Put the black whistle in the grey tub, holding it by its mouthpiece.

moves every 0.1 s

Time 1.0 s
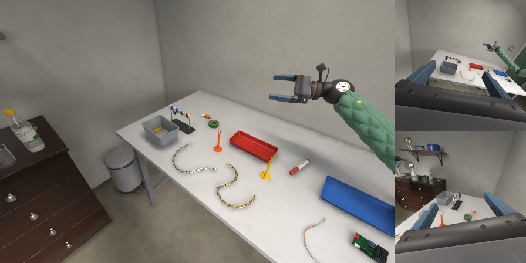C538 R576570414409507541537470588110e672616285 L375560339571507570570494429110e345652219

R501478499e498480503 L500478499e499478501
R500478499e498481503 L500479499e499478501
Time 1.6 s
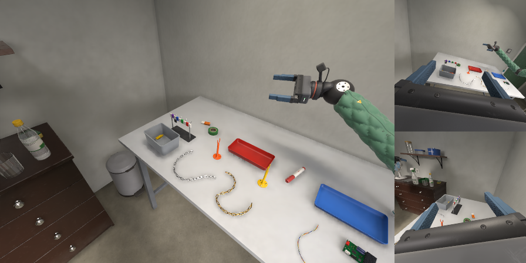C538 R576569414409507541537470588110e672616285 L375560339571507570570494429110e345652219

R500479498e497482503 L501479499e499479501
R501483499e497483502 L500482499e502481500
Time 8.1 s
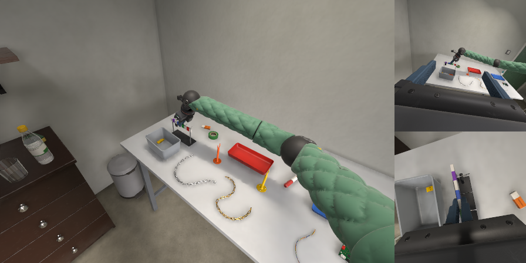C538 R478646453469590529568500573007e591605355 L376562339571507570570494429110e348652217

R502498497500508500500
R503497497500510500500
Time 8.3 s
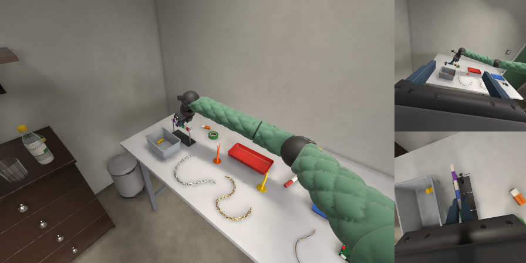C538 R478646453471590531573500568007e591605355 L376562338571507570570494429110e348652217

R504497496500513500500
R504497496500515500500
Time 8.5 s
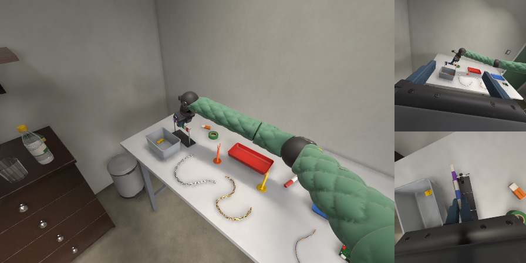C538 R479646452474590534579500561007e592606354 L376562338571507570570494429110e348652217

R504497496500516500500
R503497495500515500500
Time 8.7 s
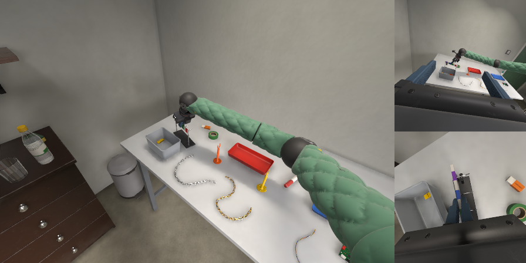C538 R479646452477590536584500553007e592606354 L376562338571507570570494429110e348652217

R503497496500513500500
R503497497500511500500
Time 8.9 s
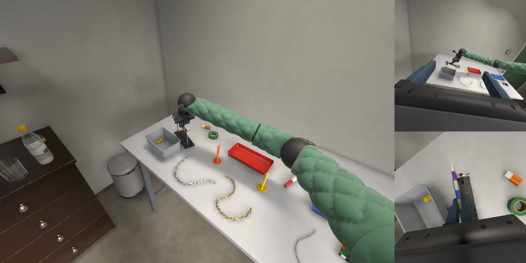C538 R480646451482591538590500544007e591607354 L376562338571507570570494429110e348652217

R502497497500508500500
R501497497500505500500
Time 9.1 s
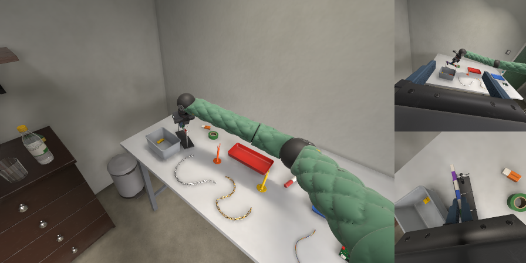C538 R480646451484591539592500539007e591607354 L376562338571507570570494429110e348652217

R501497498500503500500
hold
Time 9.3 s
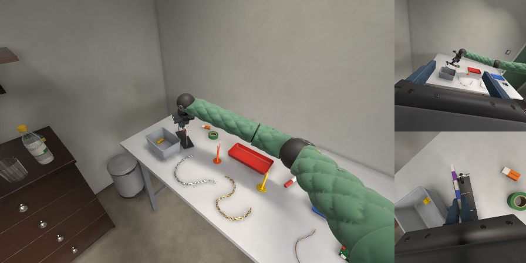C538 R480646451484590539593500538007e591607354 L376562338571507570570494429110e348652217

hold
R501498499500500500500
hold
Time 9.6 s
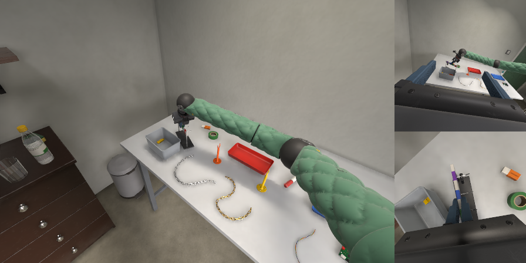C538 R480646451484591539593500538007e591607354 L376562338571507570570494429110e348652217

hold
hold
R501498499500500500517
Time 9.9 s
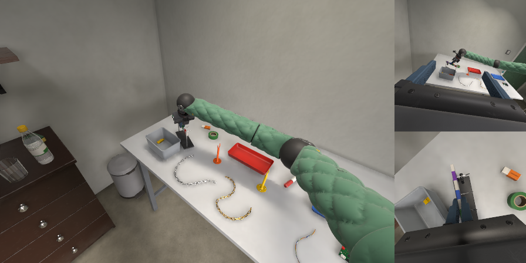C538 R480646451484591539593500538007e591607354 L376562338571507570570494429110e348652217

hold
hold
